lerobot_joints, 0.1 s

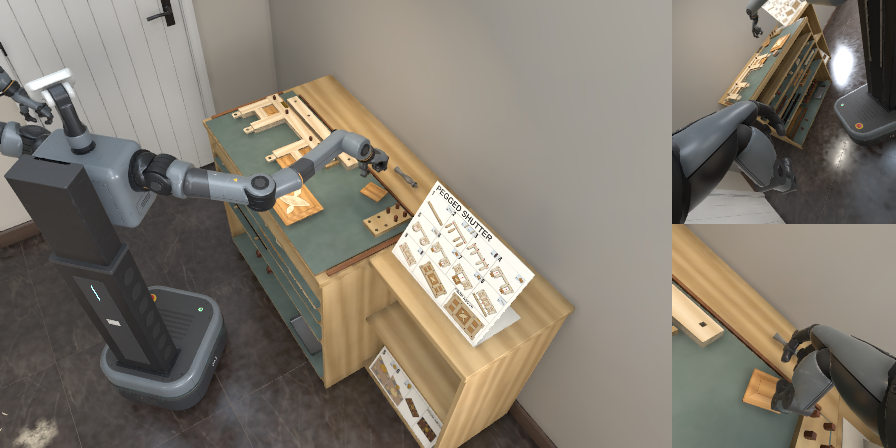R joints -2 83 6 64 77 -55 11, 452 -787 946, 0 4 -100, 81 -59 -2, 14, tips 17 25 107, 26 68 109, 6 43 75, -13 40 66. L joints 67 123 -94 99 -30 76 71, 368 452 1004, 0 0 -100, -17 99 -1, 20, tips 17 -21 107, 26 -72 109, 6 -44 75, -13 -40 67. Torso joints 627. Base. Camera -931 -988 2294, 63 15 -76, 23 -97 0
{"right_j1.pos": -2.3, "right_j2.pos": 83.2, "right_j3.pos": 5.9, "right_j4.pos": 64.3, "right_j5.pos": 77.5, "right_j6.pos": -54.6, "right_j7.pos": 11.2, "right_grip.pos": 15, "right_thumb_x.pos": 17.4, "right_thumb_y.pos": 24.8, "right_thumb_z.pos": 107.3, "right_index_x.pos": 25.9, "right_index_y.pos": 68.2, "right_index_z.pos": 109.0, "right_middle_x.pos": 5.6, "right_middle_y.pos": 43.3, "right_middle_z.pos": 74.9, "right_ring_x.pos": -13.1, "right_ring_y.pos": 40.1, "right_ring_z.pos": 66.3, "left_j1.pos": 67.2, "left_j2.pos": 123.5, "left_j3.pos": -93.8, "left_j4.pos": 98.9, "left_j5.pos": -30.4, "left_j6.pos": 75.5, "left_j7.pos": 71.1, "left_grip.pos": 21, "left_thumb_x.pos": 17.0, "left_thumb_y.pos": -21.1, "left_thumb_z.pos": 107.3, "left_index_x.pos": 26.3, "left_index_y.pos": -71.8, "left_index_z.pos": 108.9, "left_middle_x.pos": 5.6, "left_middle_y.pos": -44.0, "left_middle_z.pos": 74.5, "left_ring_x.pos": -13.1, "left_ring_y.pos": -40.2, "left_ring_z.pos": 66.6, "t1.pos": 627.0, "forward.pos": 0.0, "left.pos": 0.0, "turn_left.pos": 0.0}

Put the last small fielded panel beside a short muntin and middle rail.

{"right_j1.pos": -3.1, "right_j2.pos": 84.4, "right_j3.pos": 6.1, "right_j4.pos": 62.5, "right_j5.pos": 77.9, "right_j6.pos": -53.4, "right_j7.pos": 9.3, "right_grip.pos": 16, "right_thumb_x.pos": 17.5, "right_thumb_y.pos": 24.8, "right_thumb_z.pos": 107.3, "right_index_x.pos": 25.5, "right_index_y.pos": 68.3, "right_index_z.pos": 109.0, "right_middle_x.pos": 5.6, "right_middle_y.pos": 43.3, "right_middle_z.pos": 75.0, "right_ring_x.pos": -13.3, "right_ring_y.pos": 40.0, "right_ring_z.pos": 66.4, "left_j1.pos": 67.2, "left_j2.pos": 123.4, "left_j3.pos": -93.8, "left_j4.pos": 98.8, "left_j5.pos": -30.4, "left_j6.pos": 75.5, "left_j7.pos": 71.1, "left_grip.pos": 21, "left_thumb_x.pos": 17.0, "left_thumb_y.pos": -21.4, "left_thumb_z.pos": 107.2, "left_index_x.pos": 25.8, "left_index_y.pos": -71.0, "left_index_z.pos": 108.8, "left_middle_x.pos": 5.6, "left_middle_y.pos": -43.3, "left_middle_z.pos": 74.4, "left_ring_x.pos": -13.1, "left_ring_y.pos": -40.7, "left_ring_z.pos": 66.6, "t1.pos": 626.9, "forward.pos": 0.0, "left.pos": 0.0, "turn_left.pos": 0.0}
